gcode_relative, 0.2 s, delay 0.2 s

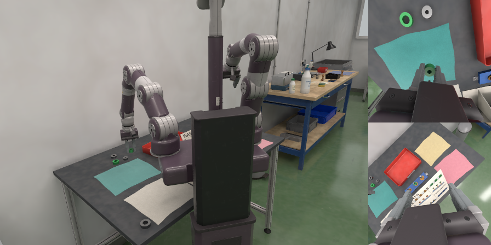R 350 -189 468, 54 0 -84, 0 -100 0, 94. L 425 348 123, 0 1 -100, 9 -100 -1, 26. Base. Camera -941 287 761, 92 -17 -34, -20 -98 -4

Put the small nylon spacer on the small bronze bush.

T1 G91 G1 X0.1 Y-0.4 Z-0.1
T2 G91 G1 X0.2 Y-37.5 Z3.9 A0.0 B-0.2 C-5.7 S21.4
